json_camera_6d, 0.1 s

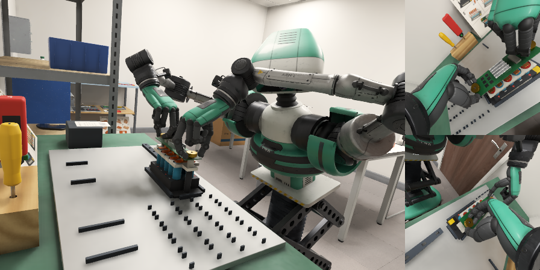R -113 -3 751, -12 96 24, 81 24 -53, 19, tips 16 28 124, 23 67 126, 6 57 123, -10 43 56, -22 42 51. L -24 41 618, -12 96 23, 90 1 43, 29, tips 15 -25 124, 23 -69 126, 6 -69 125, -10 -40 66, -22 -39 60. Base. Camera 313, 13 -96 -24
{"right": {"position": [-0.113, -0.003, 0.751], "rotation": [0.570, -0.130, 0.811, 0.812, 0.238, -0.533], "gripper": 0.019, "thumb": [0.016, 0.028, 0.124], "index": [0.023, 0.067, 0.126], "middle": [0.006, 0.057, 0.123], "ring": [-0.010, 0.043, 0.056], "little": [-0.022, 0.042, 0.051]}, "left": {"position": [-0.024, 0.041, 0.618], "rotation": [-0.412, -0.262, 0.873, 0.903, 0.012, 0.430], "gripper": 0.029, "thumb": [0.015, -0.025, 0.124], "index": [0.023, -0.069, 0.126], "middle": [0.006, -0.069, 0.125], "ring": [-0.010, -0.040, 0.066], "little": [-0.022, -0.039, 0.060]}, "base": [0.000, 0.000, 0.000]}

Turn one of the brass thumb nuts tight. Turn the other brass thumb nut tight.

{"right": {"position": [-0.111, -0.004, 0.752], "rotation": [0.568, -0.133, 0.812, 0.814, 0.239, -0.530], "gripper": 0.030, "thumb": [0.016, 0.023, 0.124], "index": [0.023, 0.073, 0.126], "middle": [0.007, 0.068, 0.125], "ring": [-0.010, 0.041, 0.060], "little": [-0.022, 0.041, 0.052]}, "left": {"position": [-0.023, 0.041, 0.618], "rotation": [-0.412, -0.261, 0.873, 0.903, 0.012, 0.430], "gripper": 0.030, "thumb": [0.015, -0.025, 0.124], "index": [0.024, -0.071, 0.126], "middle": [0.006, -0.069, 0.126], "ring": [-0.010, -0.040, 0.066], "little": [-0.021, -0.039, 0.060]}, "base": [0.000, 0.000, 0.000]}
